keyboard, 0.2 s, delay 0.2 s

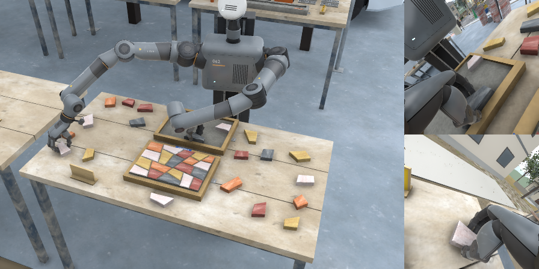R -660 1196 1393, 0 100 -1, -84 -1 -54, 37, tips 17 17 124, 26 70 125, 6 69 125, -13 41 58. L -36 1174 1450, 1 100 -1, -63 0 -77, 35, tips 17 -19 123, 26 -71 124, 6 -71 125, -14 -43 56. Base. Camera 1190, 0 63 78, 100 0 0

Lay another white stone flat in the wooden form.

R> x15 L> d1 r3 w2 x15
